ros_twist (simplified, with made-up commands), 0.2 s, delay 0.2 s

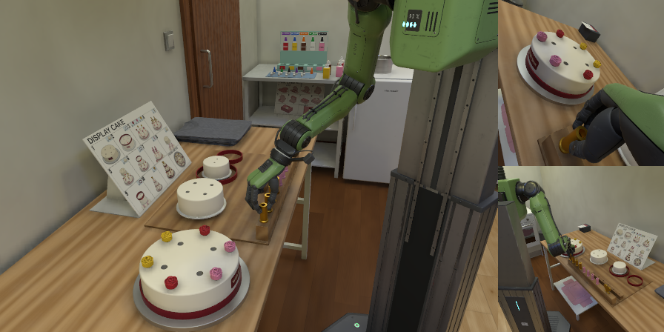R 308 -281 106, 0 0 -100, 97 -25 0, 15, tips 16 31 125, 24 62 125, 6 60 126, -10 40 63. Base. Camera 856 431 676, -52 -73 -44, -81 59 -3

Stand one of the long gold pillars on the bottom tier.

twist: {linear: {x: -0.001, y: -0.002, z: 0.050}, angular: {x: 0.00, y: 0.00, z: 0.00}}
gripper: {position: 0.000}
thumb: {thumb_x: 0.000, thumb_y: 0.005, thumb_z: 0.000}
index: {index_x: 0.000, index_y: 0.000, index_z: 0.000}
middle: {middle_x: 0.000, middle_y: 0.000, middle_z: 0.000}
ring: {ring_x: 0.000, ring_y: 0.005, ring_z: -0.013}
cmd_vel: {linear: {x: 0.000, y: 0.000}, angular: {z: 0.00}}
